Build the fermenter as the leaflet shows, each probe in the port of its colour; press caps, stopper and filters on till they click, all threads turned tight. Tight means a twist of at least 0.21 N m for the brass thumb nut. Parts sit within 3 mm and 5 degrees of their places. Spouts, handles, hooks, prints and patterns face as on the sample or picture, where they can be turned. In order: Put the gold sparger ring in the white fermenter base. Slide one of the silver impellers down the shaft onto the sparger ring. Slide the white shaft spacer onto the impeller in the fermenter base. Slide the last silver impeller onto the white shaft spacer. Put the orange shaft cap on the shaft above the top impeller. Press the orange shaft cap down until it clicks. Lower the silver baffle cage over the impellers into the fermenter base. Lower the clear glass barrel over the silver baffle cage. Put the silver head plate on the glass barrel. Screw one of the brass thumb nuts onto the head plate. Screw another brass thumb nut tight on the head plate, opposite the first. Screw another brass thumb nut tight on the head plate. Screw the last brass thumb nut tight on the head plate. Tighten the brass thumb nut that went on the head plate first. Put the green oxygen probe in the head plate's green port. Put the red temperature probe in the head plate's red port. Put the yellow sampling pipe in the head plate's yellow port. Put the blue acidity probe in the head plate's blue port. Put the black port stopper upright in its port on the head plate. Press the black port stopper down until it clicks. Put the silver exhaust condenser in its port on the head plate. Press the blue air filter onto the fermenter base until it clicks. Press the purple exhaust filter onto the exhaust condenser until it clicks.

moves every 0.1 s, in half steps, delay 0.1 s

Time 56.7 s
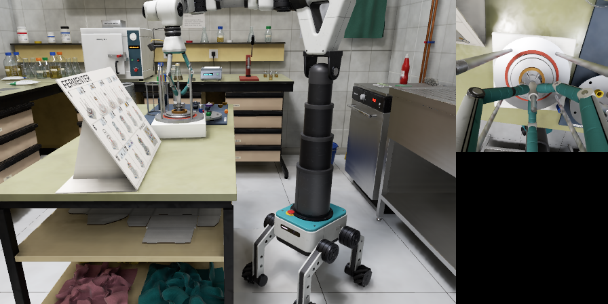C518 R457541577503600502536497593016t500488698i513508699m486509699e472452660

Ri503501500m498501500
hold
Rm500499500
Rt500499500
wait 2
R503482500
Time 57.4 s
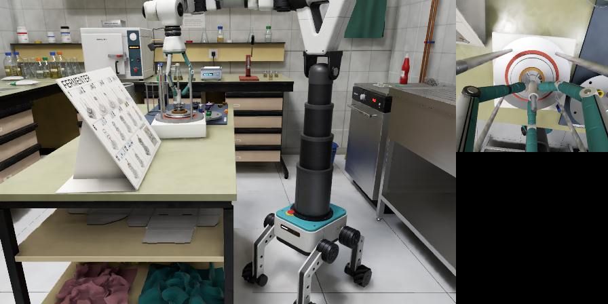C518 R457541577503600502536497593025t500481699i516509699m483510699e472452660

R503464500
R503430500
R504404499t500502500i499499500m502499500
R504380499i498499500
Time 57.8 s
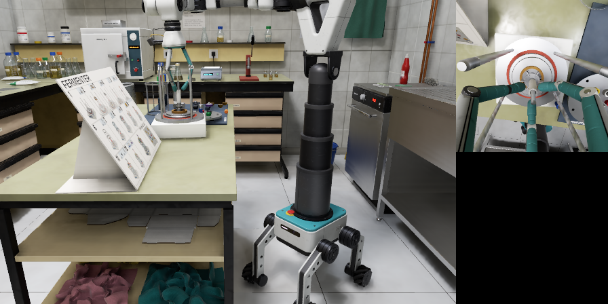C518 R457535577503600502536497593025t500481699i516509699m483510699e472450661

R504368504t500507498i491495497m510495497
R505364524501502501500t500499500i501500500m501500500
R505372555501504501500t500506499i493496498m507496498e515454556
R506412598501508501500t500498502i503502502m497502502e524474593
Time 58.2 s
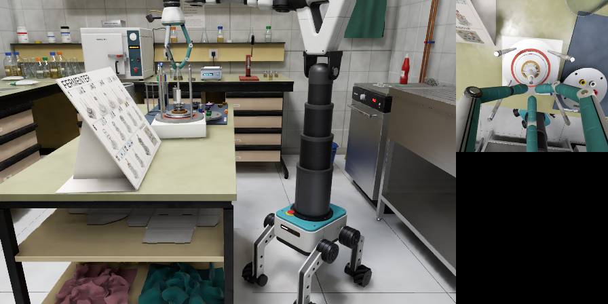C518 R457515578503600502537497593016t500484698i512507698m489507698e473443663

R506458634500512500500t500503499i495497499m505497499e537494628
R506508657500514500500t500497501i504502502m496502502
R505536664500514500500
R508552661500514500500
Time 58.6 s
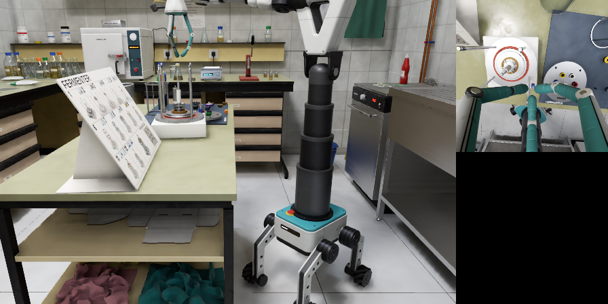C518 R457508599502600502542498591014t500485699i511506699m489506699e478441680

R508560658500514500500
R506562657501514501500
R508562658501514501500
R508562658501514501500
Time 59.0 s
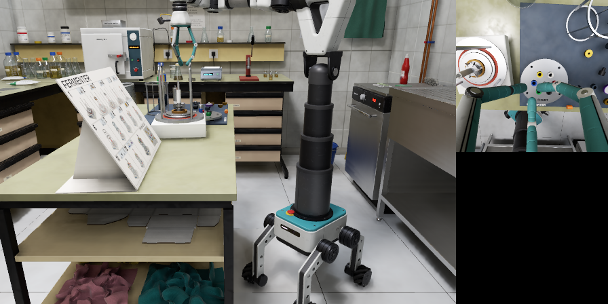C518 R458518625502600501549498587019t500484699i514508700m487508700e490447703

R508562658500514500500
R506564657501514501500
R506564657500514503500e613520585
R506564657500514503500e611520575
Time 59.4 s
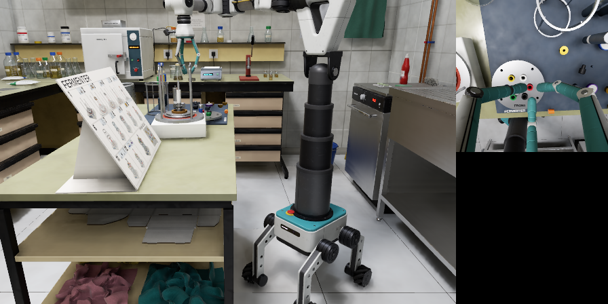C518 R459529651501600501556498583019t500484699i514508700m487508700e507451721

R508564658499514501500e607516565
R508564658500512500500e601514554
R508564658501514501500e595512545
R506564657500514503500
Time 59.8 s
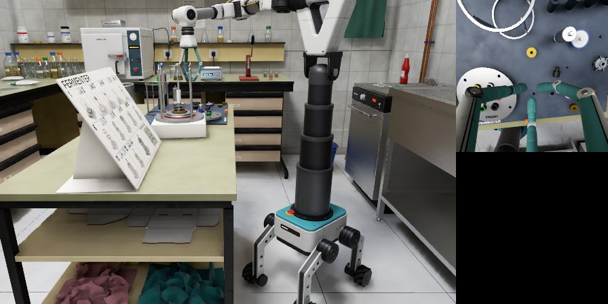C518 R460540677501600500562499578019t500484699i514508700m486508700e525454732

R506566657500514503500
R506568657500512503500e563506522
R506566654501512501500e551510516
R505564644501512501500e540518511
